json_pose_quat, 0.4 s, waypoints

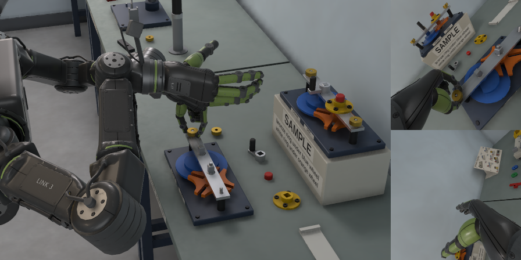R 488 -225 483, 90 44 4, 43 -88 -21, 96, tips 15 -12 123, 21 106 124, 4 106 125, -13 107 122, -28 104 102. L 508 167 82, 0 0 -100, -97 26 0, 8, tips 4 -30 124, 27 -60 125, 7 -45 70, -10 -41 62, -22 -41 56. Base. Camera 143 -1241 1027, 22 81 -54, 96 -26 -1
{"right": {"position": [0.488, -0.225, 0.483], "rotation": [0.236, -0.689, -0.082, -0.680], "gripper": 0.096, "thumb": [0.015, -0.012, 0.123], "index": [0.021, 0.106, 0.124], "middle": [0.004, 0.106, 0.125], "ring": [-0.013, 0.107, 0.122], "little": [-0.028, 0.104, 0.102]}, "left": {"position": [0.508, 0.167, 0.082], "rotation": [0.000, 0.610, -0.792, 0.002], "gripper": 0.008, "thumb": [0.004, -0.030, 0.124], "index": [0.027, -0.060, 0.125], "middle": [0.007, -0.045, 0.070], "ring": [-0.010, -0.041, 0.062], "little": [-0.022, -0.041, 0.056]}, "base": [0.000, 0.000, 0.000]}

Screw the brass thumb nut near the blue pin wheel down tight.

{"right": {"position": [0.489, -0.224, 0.482]}, "left": {"position": [0.510, 0.168, 0.081], "rotation": [0.000, 0.610, -0.792, 0.003], "gripper": 0.007, "thumb": [-0.003, -0.030, 0.124], "index": [0.033, -0.062, 0.125], "ring": [-0.010, -0.041, 0.061], "little": [-0.021, -0.041, 0.056]}}
